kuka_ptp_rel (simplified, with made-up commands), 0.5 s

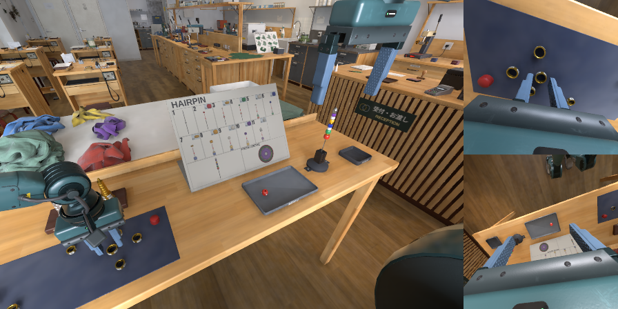R joints -6 128 33 102 -47 102 -150, 348 -332 371, 0 0 -100, 0 100 0, 110. L joints 102 35 -119 102 -85 66 -107, 452 154 26, 1 0 -100, -16 99 0, 32. Torso joints 386. Base. Camera 111 -32 477, 76 -29 -59, -36 -93 0

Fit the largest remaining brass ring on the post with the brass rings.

L: PTP_REL {A1 -1.00, A2 -0.27, A3 -0.31, A4 -0.36, A5 -0.87, A6 -0.76, A7 0.25}
